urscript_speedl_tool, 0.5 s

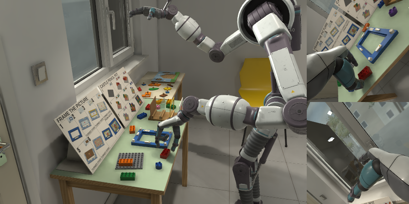R -93 162 1891, -51 21 -83, -86 -19 48, 119, tips 21 -14 152, 30 130 154, 6 130 155. L 37 716 1155, -17 94 -30, 90 3 -42, 37, tips 21 -19 153, 22 -98 155, 9 -55 93. Camera 1510, -1 38 92, 100 3 0

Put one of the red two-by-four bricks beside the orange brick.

speedl(in_tool([0.000, 0.000, 0.000, 0.00, 0.00, 0.00]), a=5) # right
rq_move(0) # right
set_thumb([0.000, 0.000, 0.000]) # right
set_index([0.000, 0.000, 0.000]) # right
set_middle([0.000, 0.000, 0.000]) # right
speedl(in_tool([-0.002, 0.000, 0.003, 0.00, -0.01, 0.00]), a=5) # left
rq_move(174) # left
set_thumb([0.000, 0.000, 0.000]) # left
set_index([0.000, 0.000, 0.000]) # left
set_middle([0.000, 0.000, 0.000]) # left
